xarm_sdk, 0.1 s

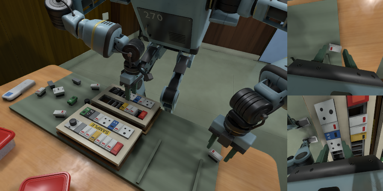R 382 -3 73, 0 0 -100, 100 0 0, 42. L 464 392 62, 0 0 -100, 34 94 0, 52. Base. Camera 869 272 519, -72 -31 -62, -47 88 9
right.set_servo_cartesian([382.2, -2.7, 72.8, 180.0, 0.3, 89.9])
right.set_gripper_position(323)
left.set_servo_cartesian([464.4, 391.8, 62.4, -180.0, 0.1, 159.9])
left.set_gripper_position(400)
base.move(0.0, 0.0, 0.0)

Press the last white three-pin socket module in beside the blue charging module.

right.set_servo_cartesian([382.2, -2.7, 64.8, 180.1, 0.1, 89.9])
right.set_gripper_position(238)
left.set_servo_cartesian([465.0, 391.1, 56.3, -180.0, 0.1, 159.9])
base.move(0.0, 0.1, 0.0)
